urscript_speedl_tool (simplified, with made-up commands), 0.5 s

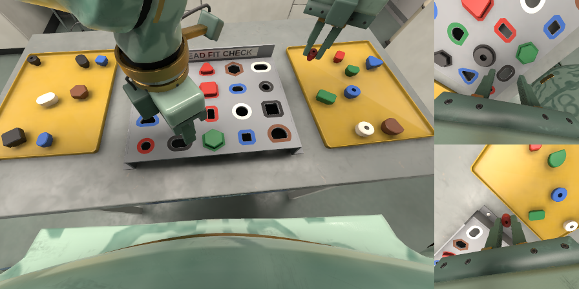R 217 261 347, -1 100 1, 91 1 -41, 18. L -64 262 153, 0 100 0, 58 0 -81, 45. Base. Head -2 66. Camera 358, 0 91 41, 100 0 0

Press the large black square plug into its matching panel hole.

right: speedl(in_tool([-0.182, -0.128, -0.006, 0.00, 0.00, 0.00]), a=5)
right: rq_move(255)
left: speedl(in_tool([-0.167, -0.127, 0.000, -0.02, 0.00, 0.00]), a=5)
left: rq_move(140)
set_base([0.000, 0.000, 0.000])
set_head([0.00, 0.00])
